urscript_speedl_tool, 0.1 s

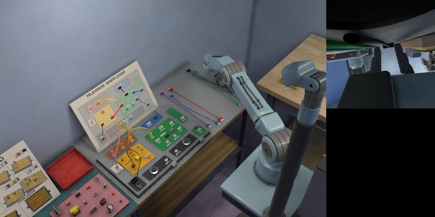R 285 1327 1418, 57 64 -51, 66 1 76, 29. Base. Camera 1343, -5 71 70, 100 7 0

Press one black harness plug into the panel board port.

speedl(in_tool([0.010, 0.011, 0.008, 0.00, 0.00, 0.00]), a=5)
rq_move(151)
set_base([0.000, 0.000, 0.00])
